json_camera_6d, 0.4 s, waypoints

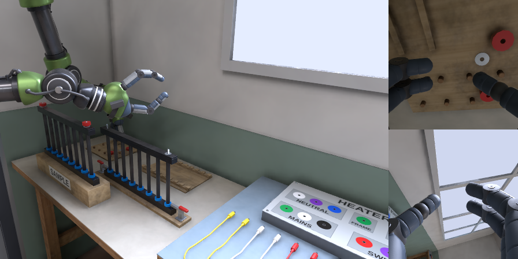R -90 -110 733, 92 -32 24, -21 -89 -41, 30, tips 0 -24 146, 12 23 147, -12 23 147. L -402 46 1486, -8 91 40, 55 37 -75, 42, tips 0 30 130, 12 -30 131, -12 -29 131. Base. Camera 619, 3 -94 -34
{"right": {"position": [-0.090, -0.110, 0.733], "rotation": [-0.342, -0.327, 0.881, -0.206, -0.889, -0.410], "gripper": 0.030, "thumb": [0.000, -0.024, 0.146], "index": [0.012, 0.023, 0.147], "middle": [-0.012, 0.023, 0.147]}, "left": {"position": [-0.402, 0.046, 1.486], "rotation": [0.829, -0.161, 0.535, 0.553, 0.372, -0.745], "gripper": 0.042, "thumb": [0.000, 0.030, 0.130], "index": [0.012, -0.030, 0.131], "middle": [-0.012, -0.029, 0.131]}, "base": [0.000, 0.000, 0.000]}

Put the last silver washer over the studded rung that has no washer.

{"right": {"position": [-0.090, -0.110, 0.733], "rotation": [-0.342, -0.327, 0.881, -0.205, -0.889, -0.410], "gripper": 0.030, "thumb": [0.000, -0.024, 0.146], "index": [0.012, 0.023, 0.147], "middle": [-0.012, 0.023, 0.147]}, "left": {"position": [-0.395, 0.051, 1.475], "rotation": [0.829, -0.160, 0.535, 0.555, 0.347, -0.756], "gripper": 0.027, "thumb": [0.000, 0.021, 0.129], "index": [0.012, -0.022, 0.131], "middle": [-0.012, -0.021, 0.131]}, "base": [0.000, 0.000, 0.000]}
